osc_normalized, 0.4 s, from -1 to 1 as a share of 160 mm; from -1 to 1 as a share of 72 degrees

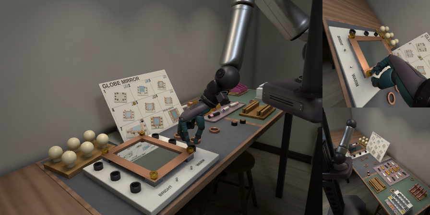R 67 485 87, 0 0 -100, 34 94 0, 9, tips 15 34 124, 25 57 127, 6 60 126, -10 41 62, -21 40 56. Base. Camera -599 739 436, 93 -22 -31, -24 -97 -6

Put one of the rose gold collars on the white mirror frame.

[0.484, -0.278, 0.056, 0.001, 0.000, -0.112, -0.20, 0.004, -0.064, -0.007, -0.011, 0.070, -0.012, -0.005, 0.062, -0.007, 0.000, 0.000, 0.010, -0.006, -0.003, 0.011, 0.000, 0.000, 0.000]
